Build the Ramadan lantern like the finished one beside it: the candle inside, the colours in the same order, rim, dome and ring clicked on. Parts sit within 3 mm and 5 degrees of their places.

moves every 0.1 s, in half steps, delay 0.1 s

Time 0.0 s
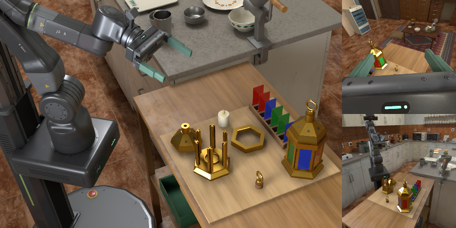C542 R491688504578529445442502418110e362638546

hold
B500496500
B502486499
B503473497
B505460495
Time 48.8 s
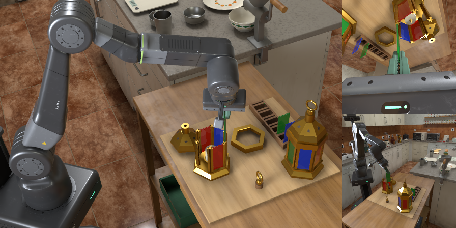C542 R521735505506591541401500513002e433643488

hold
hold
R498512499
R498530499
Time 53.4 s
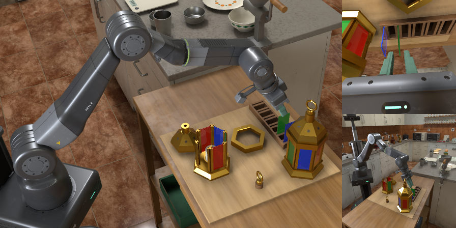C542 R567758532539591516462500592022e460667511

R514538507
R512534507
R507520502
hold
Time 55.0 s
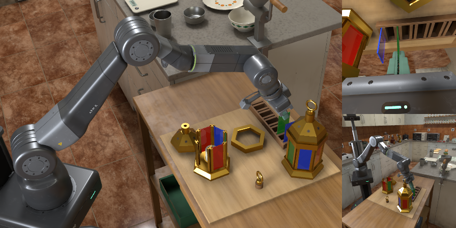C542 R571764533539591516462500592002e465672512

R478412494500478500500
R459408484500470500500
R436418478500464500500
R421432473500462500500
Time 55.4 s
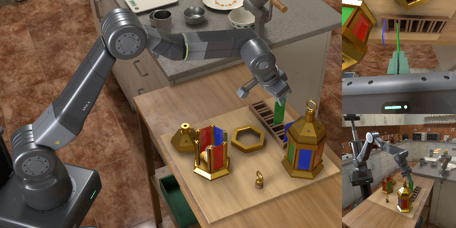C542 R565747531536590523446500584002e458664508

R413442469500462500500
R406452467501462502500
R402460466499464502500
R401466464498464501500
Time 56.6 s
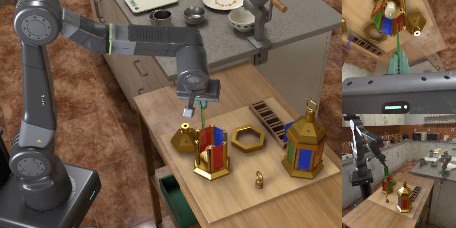C542 R504729509508590542402501518002e416636489

R484524494500494500500
R497514497498498501500
R499504498
hold
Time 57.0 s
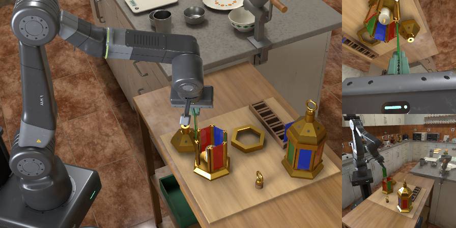C542 R501733508505591542401500513002e414636488

hold
hold
hold
R498500501
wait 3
R499502498
hold
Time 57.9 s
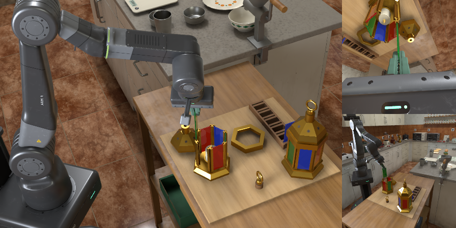C542 R501733508505591542401500513002e415636488

R498504501
R498506501
R498508501
R498510499
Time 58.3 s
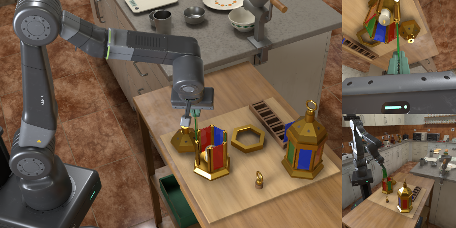C542 R501734508505591542401500513002e415636488

R498506499
hold
hold
R498512501
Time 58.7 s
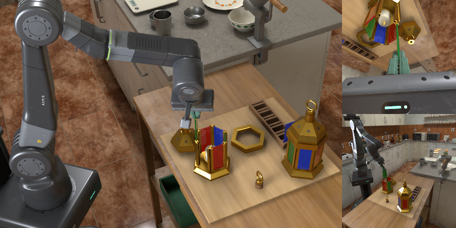C542 R501736508505591542401500513002e416637488

R498530501
R499556498
R499574498
R498578501
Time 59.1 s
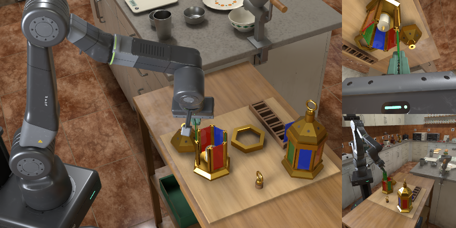C542 R501745508505591542401500513002e420638489

R498572499
R498552499
R498532499
hold
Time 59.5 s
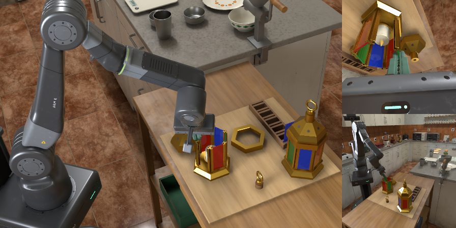C542 R501758508505591542401500513002e429641489

R498502499
hold
hold
R498498501
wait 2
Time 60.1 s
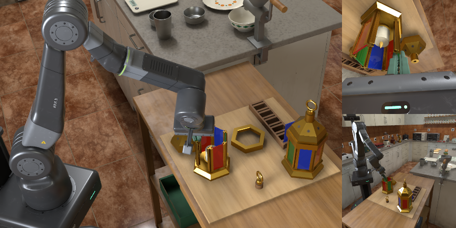C542 R501759508505591542401500513002e430642490

hold
R499500498500500500520
hold
hold
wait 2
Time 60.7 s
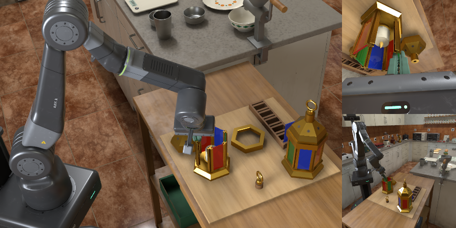C542 R501759508505591542401500513002e430642490

hold
hold
hold
R498484501
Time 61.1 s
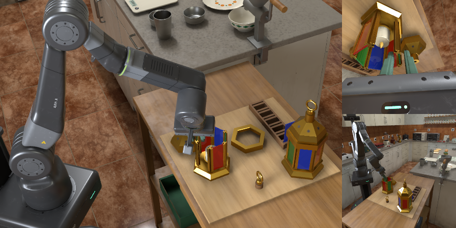C542 R501759508505591542401500513022e430642490

R501468502500502500500
R514452505499510498500
R533446508501518498500
R557458514501526498500
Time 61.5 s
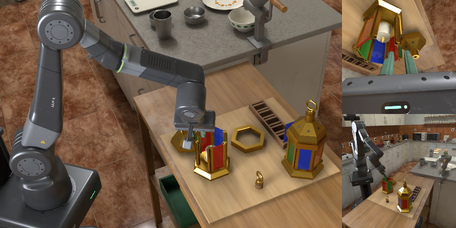C542 R502753508507591541401500516022e426640490

R575478517501532498500
R584492521501536498500
R586496519501536498500
R586500519499536498500
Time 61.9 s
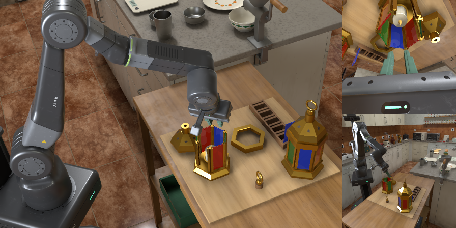C542 R517748512517590540408501538022e430642491

R584502519499536498500
R584506519501536496500
R583506517501536496500
R583508517501536496500
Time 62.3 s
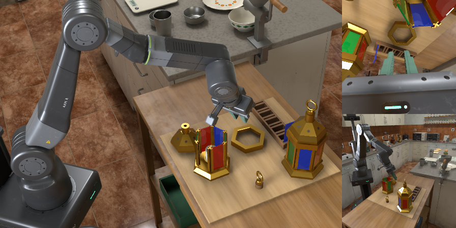C542 R536748516528590533421502561022e440647496

R581512518501534496500
R579516516501534496500
R579518516501536496500
R574522515501536498500
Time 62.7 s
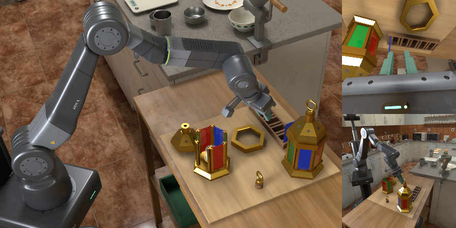C542 R555751520538589525440504580022e450655501

R566526514499532498500
R546526509499522496500
R526520505501514496500
R508508500
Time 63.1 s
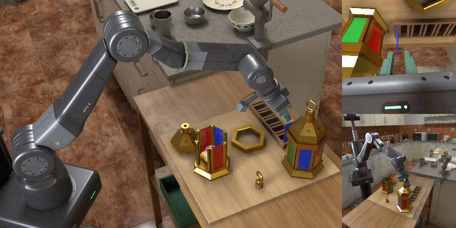C542 R569757523544589515459504591022e460665506

R499502498500502500500
hold
hold
hold
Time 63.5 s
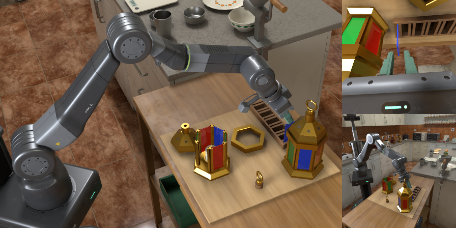C542 R571759523545588514462504592022e461666507

hold
hold
R496496499
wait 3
R506514500
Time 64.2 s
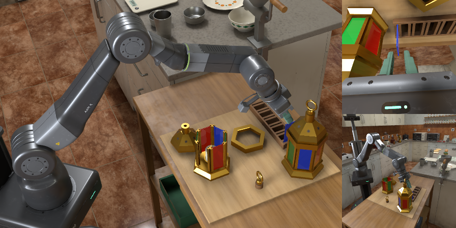C542 R570758523545588514462504592022e461666507

R513528503
R518536506
R516532506
R507518504
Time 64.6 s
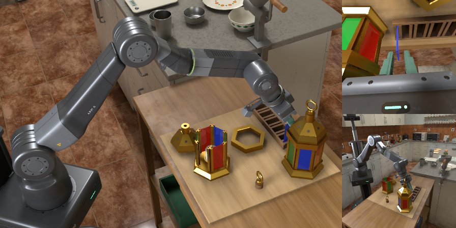C542 R574765524545588514462504592022e464670508

R500504500
R498496499
R498498499500500500478
R498498499
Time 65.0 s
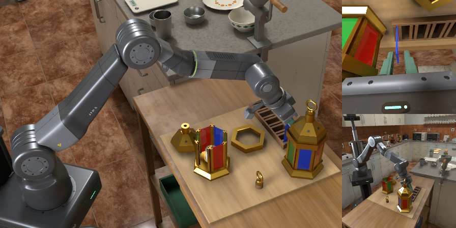C542 R574766525545588514462504592022e466672509

hold
hold
hold
hold
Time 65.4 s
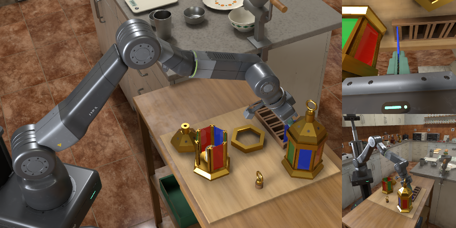C542 R574767525544588514462504592002e466672509

R498482501
R496460499501502498500
R489432497501510498500
R478414494500522500500
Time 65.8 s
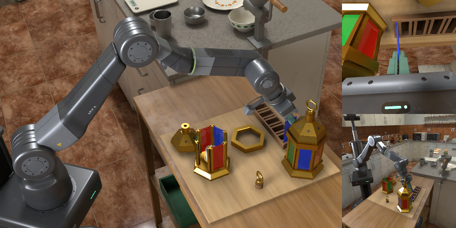C542 R574761525545588514463504593002e464671508

R459410484501530502500
R439418473502534501500
R423430467502536499500
R414442465502538499500
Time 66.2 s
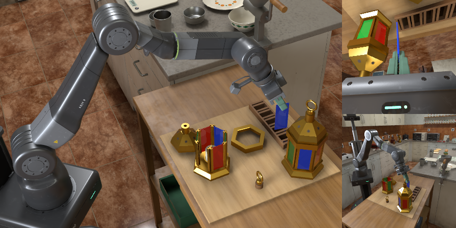C542 R564743521547588504485503599002e453659507

R409452462500538500500
R406460459501538502500
R402466458502538501500
R402472458502536501500
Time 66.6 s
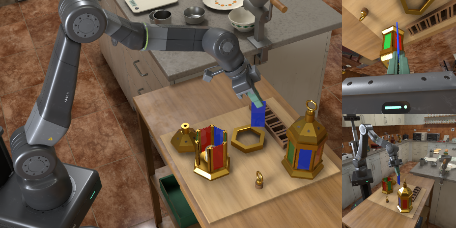C542 R545733513547588492514502599002e436647503

R400476458500536500500
R399480456500538500500
R398486457502538501500
R399494456502536501500
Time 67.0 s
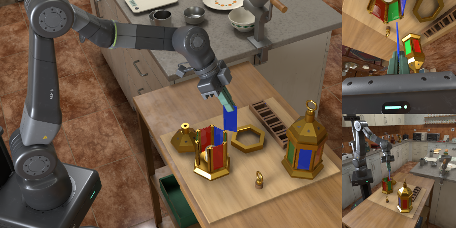C542 R523729504543588480540501591002e419638498

R411504461502532501500
R428514470501528502500
R458522482501518502500
R486522493
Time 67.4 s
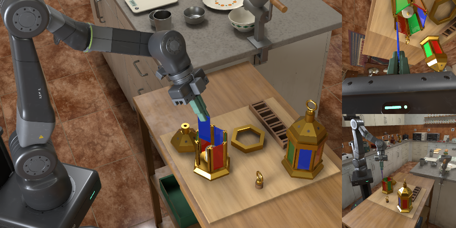C542 R506730496537589472560500580002e407635494

R498516499
R500506500500500500500
hold
hold
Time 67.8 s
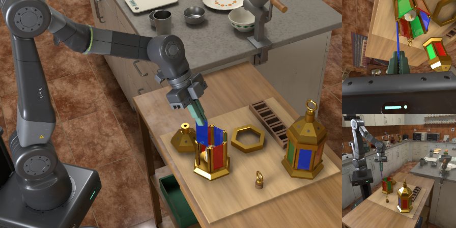C542 R505733496537589472561500579002e407635494

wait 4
R500500500
R502502499
R502504499
R499506498
R498508499
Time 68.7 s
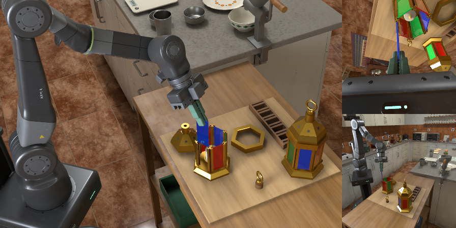C542 R506734496536589472561500579002e408635494

R498508499
R499500498500500500500
hold
hold
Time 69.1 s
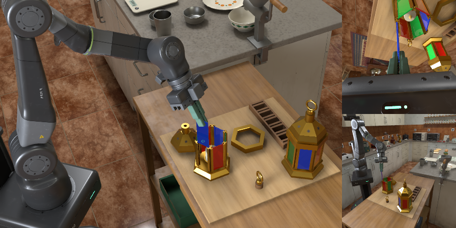C542 R506734496537588472561500579002e408635495

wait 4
R498498501
R498494501
hold
R498496499
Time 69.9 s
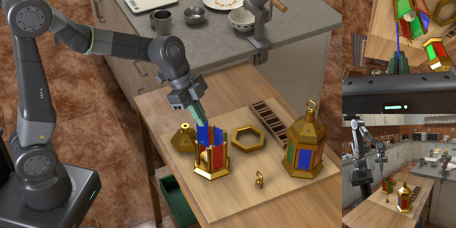C542 R506734496537589472561500579002e408635494

R498500499
R498506499
R499510498
R499510498
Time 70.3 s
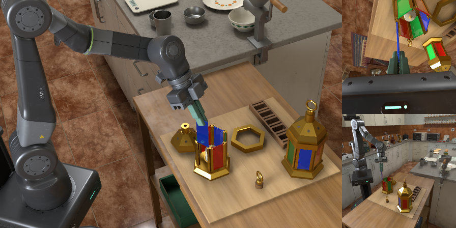C542 R506734496537589472561500579002e408635494

R498506499
hold
hold
R500502500
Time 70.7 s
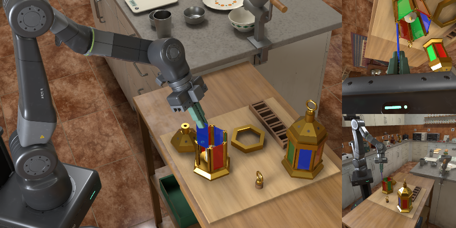C542 R506736496537589472561500579002e409635495

R500512500
R498528499
R498554499
R499574498
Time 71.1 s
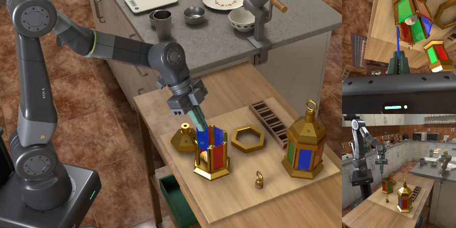C542 R506739496537589472561500579002e410636495

R500580500
R498574501
R498552499
R498530499
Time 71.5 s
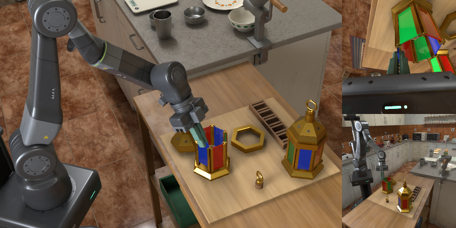C542 R506757496537589472561500579002e421639500

R498512499
hold
hold
R499500498501500502520
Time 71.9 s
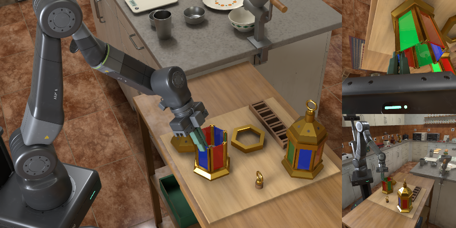C542 R506759496537589472561500579002e423640500

hold
hold
hold
hold
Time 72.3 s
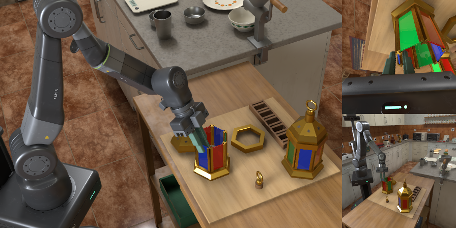C542 R506759496536589472561500579022e424640500

hold
hold
hold
R498482501
R498460501500500500540
